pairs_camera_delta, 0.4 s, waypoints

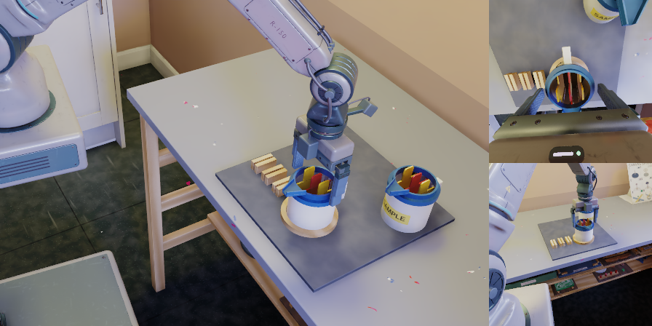R 134 32 1123, -6 75 66, 53 58 -62, 106. Base. Camera 1687, 6 -75 -66

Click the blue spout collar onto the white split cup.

position x=+1 y=-10 z=-8 rotation rx=-0.1 ry=+0.0 rz=+0.0 | base forward=+0 left=+0 turn_left=+0.0
